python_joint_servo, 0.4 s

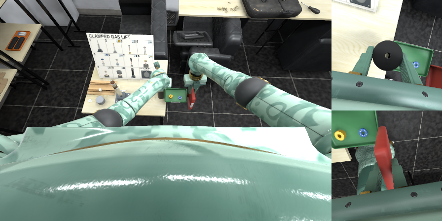R joints 45 6 -63 36 76 -89 -132, 454 -153 960, -16 -3 -99, 9 -100 2, 19. L joints 27 -8 -39 50 9 -64 61, 499 30 965, 46 1 -89, -1 -100 -2, 49. Torso joints 631. Base. Head 0 69. Camera 69 2 1643, 36 0 -93, 0 -100 0
right.servo_j([0.794, 0.109, -1.091, 0.633, 1.325, -1.553, -2.298])
right.gripper.move(0.019)
left.servo_j([0.467, -0.136, -0.685, 0.874, 0.155, -1.126, 1.060])
left.gripper.move(0.049)
torso.move(0.631)
base.move(0.000, 0.000, 0.000)
head.move(0.001, 1.198)

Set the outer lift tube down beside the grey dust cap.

right.servo_j([0.790, 0.117, -1.082, 0.644, 1.336, -1.544, -2.318])
right.gripper.move(0.000)
left.servo_j([0.464, -0.133, -0.681, 0.887, 0.171, -1.113, 1.051])
left.gripper.move(0.039)
base.move(-0.008, 0.058, -0.004)
